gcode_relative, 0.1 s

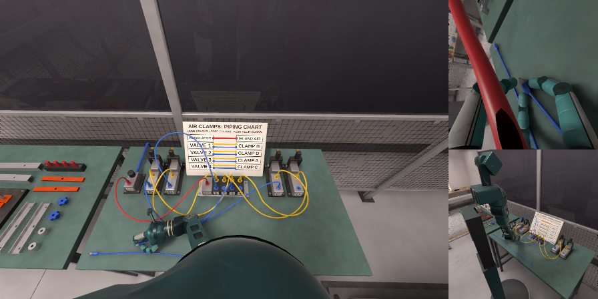R 196 403 20, -35 71 -61, 27 -55 -79, 24, tips 0 -21 152, 17 10 152, -17 10 152. Base. Head 13 51. Camera 104 16 868, 61 14 -78, 22 -97 0

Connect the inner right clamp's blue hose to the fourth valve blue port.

G91 G1 X0.0 Y0.0 Z0.0 A0.0 B0.0 C0.0 S25.1
M100 (thumb) 0.0 2.0 0.0
M100 (index) -2.8 -1.9 0.0
M100 (middle) 3.1 -1.1 -0.6
